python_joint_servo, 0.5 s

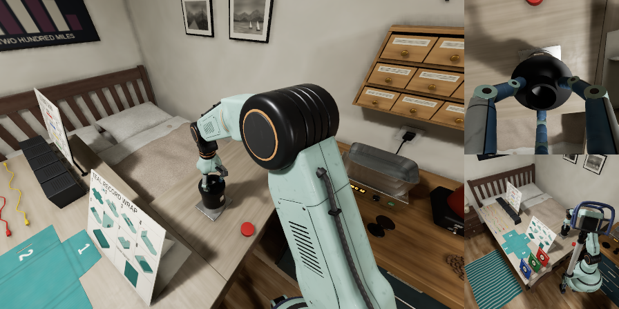R joints -12 27 92 -2 55 -71, 505 105 170, -1 0 -100, 11 99 0, 60, tips 0 -37 147, 33 19 147, -33 19 146. Torso joints 280. Base. Camera 51 181 719, 70 -26 -66, -35 -94 0
arm.servo_j([-0.203, 0.466, 1.607, -0.033, 0.953, -1.239])
arm.gripper.move(0.060)
arm.move_thumb(0.000, -0.037, 0.147)
arm.move_index(0.033, 0.019, 0.147)
arm.move_middle(-0.033, 0.019, 0.146)
torso.move(0.280)
base.move(0.000, 0.000, 0.000)

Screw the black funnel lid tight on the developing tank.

arm.servo_j([-0.202, 0.466, 1.606, -0.031, 0.954, -1.141])
arm.gripper.move(0.031)
arm.move_thumb(0.000, -0.027, 0.147)
arm.move_index(0.028, 0.016, 0.147)
arm.move_middle(-0.025, 0.015, 0.147)
